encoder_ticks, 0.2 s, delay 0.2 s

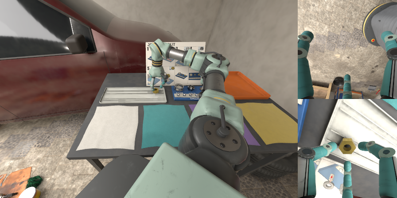R joints 94 81 -89 89 -128 116 110, 407 -566 56, 0 0 -100, 78 63 0, 52, tips 0 -34 147, 30 17 146, -29 17 147. L joints -13 113 25 123 -98 105 -84, 337 391 170, 0 0 -100, 0 -100 0, 142, tips 0 82 147, 71 -41 147, -71 -41 147. Torso joints 240. Base. Head -52 42. Camera 76 -66 483, 46 -58 -67, -79 -62 0
3115,2973,1034,3062,590,3365,3304,52,0,-34,147,30,17,146,-29,17,147,1904,3336,2330,3442,932,3238,1098,142,0,82,147,71,-41,147,-71,-41,147,240,0,0,2048,1457,2526

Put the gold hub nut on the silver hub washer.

3126,2976,965,3066,638,3277,3349,52,0,-34,147,30,18,146,-28,17,147,1903,3337,2330,3442,932,3238,1097,142,0,82,147,71,-41,147,-71,-41,147,240,0,0,2048,1457,2526
